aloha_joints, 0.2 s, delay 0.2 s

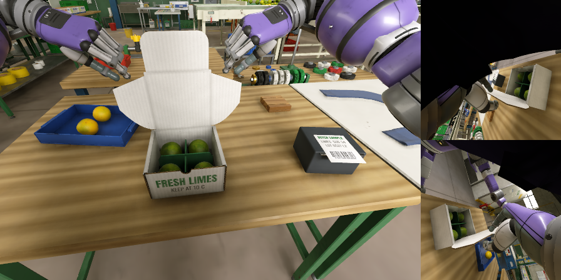R joints 130 29 -62 44 134 -99 -106, 622 -121 236, 27 54 -80, -61 73 29, 16, tips 15 25 124, 15 68 125, 7 43 75, -10 40 66. L joints 126 27 -49 44 123 -103 -102, 622 123 234, 26 -53 -81, 61 74 -29, 13, tips 15 -27 124, 15 -66 125, 6 -43 74, -10 -40 65. Torso joints 270. Base. Head -8 38. Camera 212 -12 364, 78 -11 -62, -14 -99 0
[2.191, 0.468, -0.850, 0.764, 2.139, -1.803, -1.786, 0.14, 0.015, -0.027, 0.124, 0.015, -0.066, 0.125, 0.006, -0.043, 0.074, -0.010, -0.040, 0.065, 2.264, 0.514, -1.090, 0.771, 2.339, -1.730, -1.846, 0.16, 0.015, 0.025, 0.124, 0.015, 0.068, 0.125, 0.007, 0.043, 0.075, -0.010, 0.040, 0.066, 0.270, 0.000, 0.000, 0.000, -0.139, 0.663]

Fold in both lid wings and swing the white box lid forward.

[2.116, 0.530, -0.872, 0.893, 2.158, -1.713, -1.769, 0.16, 0.015, -0.026, 0.124, 0.015, -0.068, 0.125, 0.006, -0.043, 0.075, -0.010, -0.040, 0.066, 2.201, 0.581, -1.118, 0.903, 2.357, -1.628, -1.829, 0.16, 0.015, 0.026, 0.124, 0.015, 0.068, 0.125, 0.006, 0.043, 0.075, -0.010, 0.040, 0.066, 0.269, 0.000, 0.000, 0.000, -0.141, 0.665]
